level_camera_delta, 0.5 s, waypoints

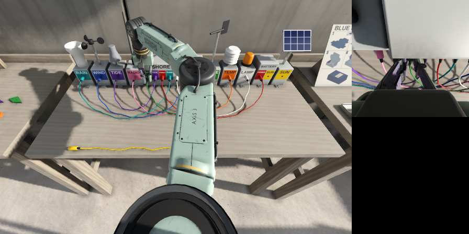R -146 491 665, 0 100 7, 100 0 1, 13. Base. Head 0 50. Camera 563, 0 77 64, 100 0 0

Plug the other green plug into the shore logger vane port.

R500501511505500500487 B500500500
